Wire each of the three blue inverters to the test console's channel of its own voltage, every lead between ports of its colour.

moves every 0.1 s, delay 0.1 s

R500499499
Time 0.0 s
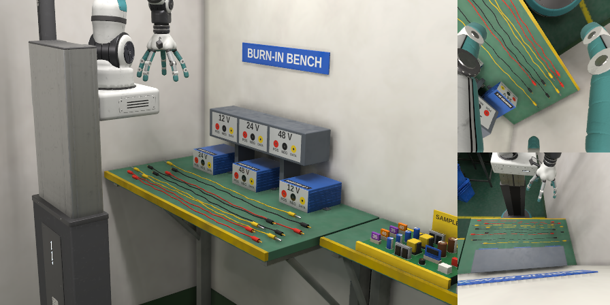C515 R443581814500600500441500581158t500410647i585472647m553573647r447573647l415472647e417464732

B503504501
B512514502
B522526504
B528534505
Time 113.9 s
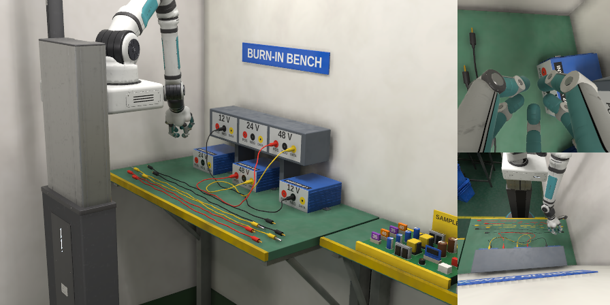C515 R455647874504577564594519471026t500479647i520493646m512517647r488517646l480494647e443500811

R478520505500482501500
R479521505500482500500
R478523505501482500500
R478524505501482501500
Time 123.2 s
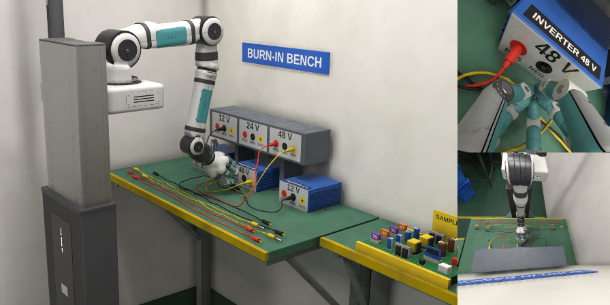C515 R509680822560563549545524414007t500489646i511497646m506509646r493510646l489496646e483540800

R496491498499500501500t500494500i505498500m504505500r497504500l495498501
R493483496498499503500t500492500i508497500m505507500r496507500l492497500
R487474496497498504500t500493500m505506500r496506500
R481469496497496504500
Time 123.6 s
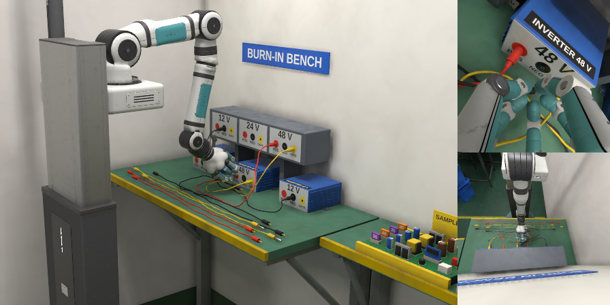C515 R507675821558565548545523414020t500482647i516494646m510514646r490514646l483494647e482535800

R475467498496493505500
R471467499495492505500l499500500
R471471501495492505500
R474477502496492504500
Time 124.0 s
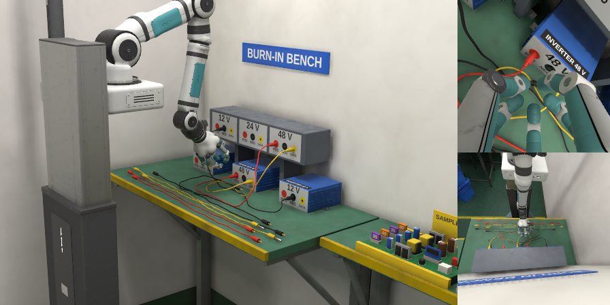C515 R495661821548573549552521417026t500479647i520493647m512517646r488517646l480493647e476517799

R480483501497493503500
R486488501498495502500
R493494500499497501500
R497498499500499501500
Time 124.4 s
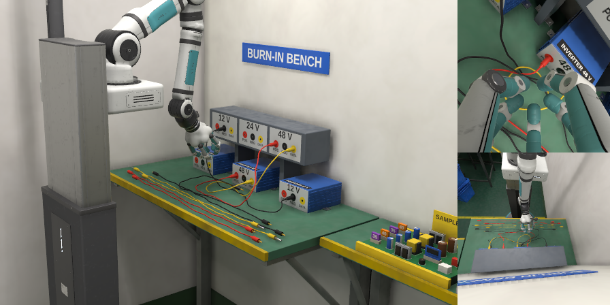C515 R487655822541577550559519421026t500479647i520493647m513517646r488517646l480494647e469506798

hold
hold
R497500502500503500500
R494501505500508500500
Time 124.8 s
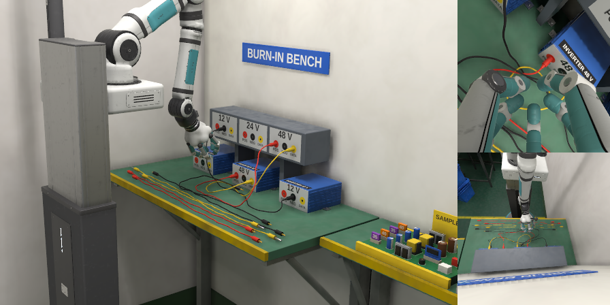C515 R486655822541577549558520421026t500479647i520493647m513517646r488517646l480494647e469506798

R491503508500512500500
R489504510500515500500
R488505511500517499500
R488506511500518499500
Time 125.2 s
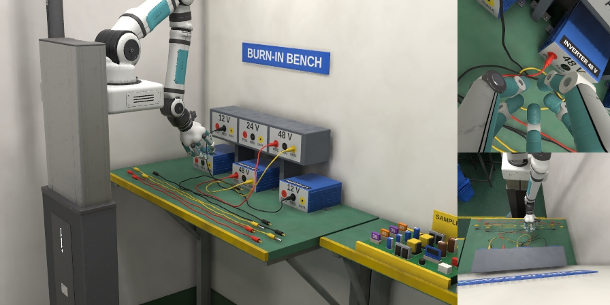C515 R482657826549577541542520411026t500479647i520493647m513517646r488517646l480494647e459507807

R490507511500518500500
R492508512500518500500
R493509511500518500500
R494510511500518500500
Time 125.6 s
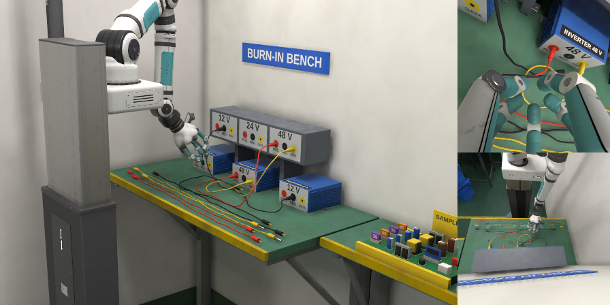C515 R479660832559577526516520403026t500479647i520493647m513517646r488517646l480494647e444510817

R496512512500518500500
R498515512500518500500
R501518512500518500500
R504521512500518500500
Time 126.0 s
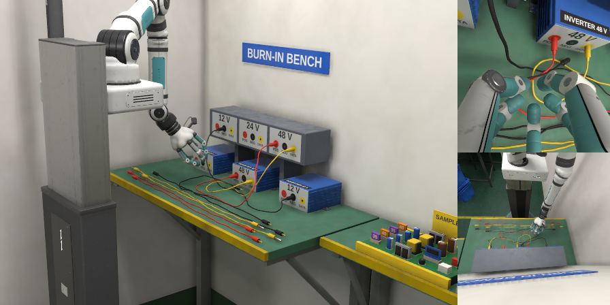C515 R477667837564577509489520403026t500479647i520493647m513517646r488517646l480494647e436516823

R507526511500516500500
R509528509500513500500
R508524506500508500500
R506517503t500502500i498501500m499499500r501499500l502501500
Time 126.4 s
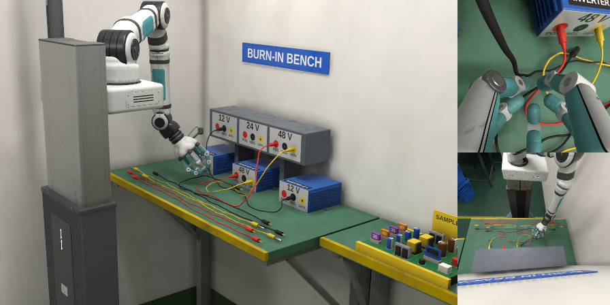C515 R481679842564577494468520407026t500479647i520493647m513517646r488517646l480494647e436529828

R502508500t500505500i495502500m497496500r503496500l505502500
R499502499501500500500t500505500i495502500m495494500r503495500
Rt500505500i494502500m497496500r503496500l505502500
R498499499t500505500i494502500m497496500r503496500l505502500
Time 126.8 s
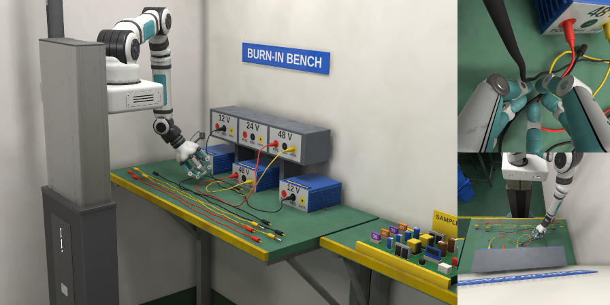C515 R481682842564577494467520408017t500484647i516495647m510513647r490514647l484495647e437534829

R498499499t500502500i498501499m499499499r501499499l502500499
R498499499t500504498i493502496m496494497r504494497l507502496
Rt500502500i498501500m499499500r500498500l503501500
R499500499t500501499i498501499m499499499r500498499l502501499
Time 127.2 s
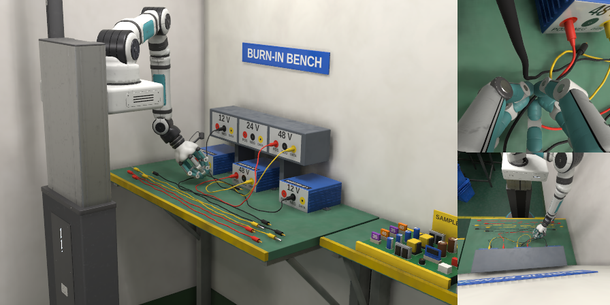C515 R481682843564577494467520408009t500488646i511496646m507510646r493511646l488495646e436534829

Rt500504498i494502497m497496497r503495497l506503497
R499499499t500501500i499500500m499499500r500498500l502501500
R498497499t500501500i497501499m499498500r501497499l503501499
R497495499t500504498i493502496m496495497r503493496l507503496
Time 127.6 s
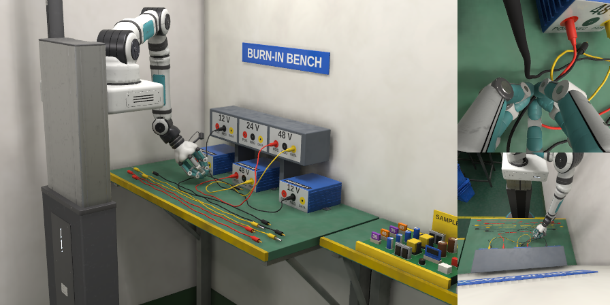C515 R480683843564577494467520408009t500488646i511497647m507510646r493511647l488496647e436534829

Rt500506497i491503495m495493495r504492495l509503495
Rt500501500i501500500m499499500r500498500l501501500
hold
Rr500498500
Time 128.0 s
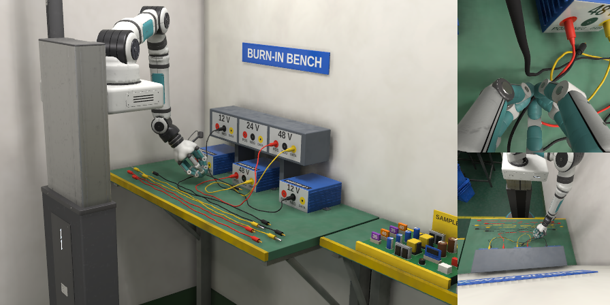C515 R480682843564577494467520408008t500489647i511497647m507510646r493511647l488496647e435533829

Ri499500500m499499500r500496500
R499498499t500501500l503502499
R491493502500501500500r501496499
R483488505500502500500l504503498
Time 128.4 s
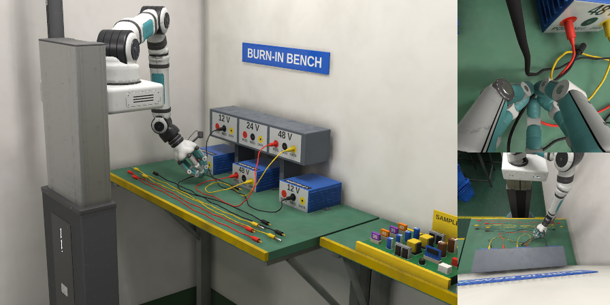C515 R479681843564577494467520408009t500488647i512496647m507510647r493510648l488495648e435533829

R476488510500504500500r501496498
R474490514500506500500
R473492518500506500500l504504497
R474496519500506500500
